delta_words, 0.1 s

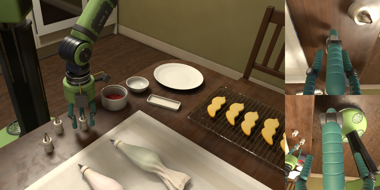R -492 255 463, 0 100 0, -100 0 -8, 102. L -148 522 570, 0 100 0, -97 0 23, 45. Camera 551, 4 59 81, 100 -6 0

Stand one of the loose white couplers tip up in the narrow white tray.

R right 0 L down 1 tipaway 0 close 25
